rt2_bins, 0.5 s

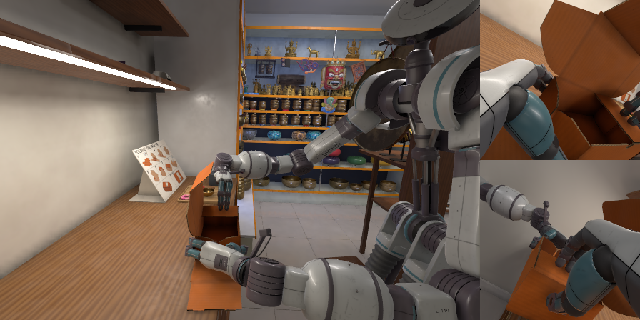R 666 -61 932, -3 54 -84, -3 84 54, 50, tips 21 23 153, 30 93 155, 6 93 155. L 670 143 891, 7 -93 -37, -100 -4 -8, 119, tips 19 22 145, 31 -142 144, 7 -140 150. Base. Camera 601 792 1316, 1 -98 -22, -100 -2 3

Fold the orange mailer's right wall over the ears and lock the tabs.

0 129 128 126 117 127 131 150 128 128 128 128 128 128 128 128 128 127 128 128 128 128 128 0 128 129 128 128 128 127 128 128 128 128 128 128
